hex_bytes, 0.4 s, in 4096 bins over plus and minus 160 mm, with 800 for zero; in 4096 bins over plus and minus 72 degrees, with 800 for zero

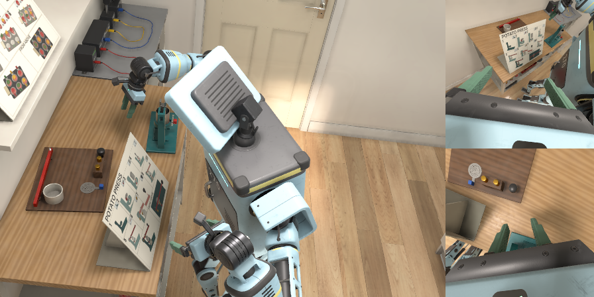R -261 1318 1534, -29 95 -13, -52 -4 85, 46. L 27 1089 780, -46 63 63, 78 -5 62, 110. Base. Camera 1533, 7 70 72, 100 -10 0

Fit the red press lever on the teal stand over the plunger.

BE9802AC485286763695C800800800800800800000800800800
